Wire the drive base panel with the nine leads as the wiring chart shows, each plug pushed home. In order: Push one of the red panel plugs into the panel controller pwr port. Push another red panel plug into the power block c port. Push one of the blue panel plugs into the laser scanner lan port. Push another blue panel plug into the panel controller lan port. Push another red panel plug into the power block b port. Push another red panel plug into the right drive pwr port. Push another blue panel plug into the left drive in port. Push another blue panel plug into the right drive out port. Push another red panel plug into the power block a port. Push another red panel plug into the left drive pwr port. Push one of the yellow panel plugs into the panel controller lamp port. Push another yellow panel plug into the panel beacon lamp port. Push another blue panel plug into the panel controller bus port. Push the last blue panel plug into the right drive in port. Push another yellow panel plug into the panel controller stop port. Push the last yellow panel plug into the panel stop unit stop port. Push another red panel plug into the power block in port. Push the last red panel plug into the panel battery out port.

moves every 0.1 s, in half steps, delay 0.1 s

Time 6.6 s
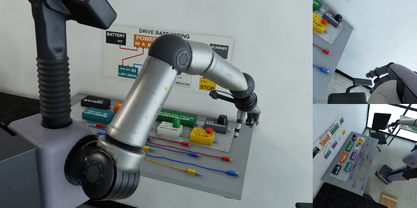C522 R574615490500600501566500575061t513489603i513589604m505537563r491534556e507542429

B538537534
B542542537
B545545540
B547547542
B548548542
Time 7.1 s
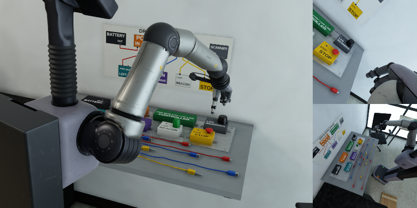C522 R558615544500600500555500584061t513489603i513589604m505537563r491534556e500542477

B548548542
B546546541
B544544539
B541540536
B537536532
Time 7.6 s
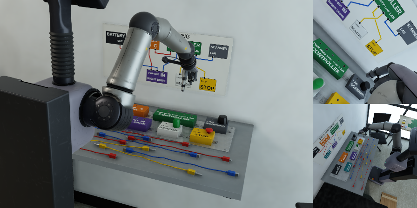C522 R533615597500600500541500591061t513489603i513589604m505537563r491534556e487542520

B531531528
B525525523
B519518517
B513512511
hold
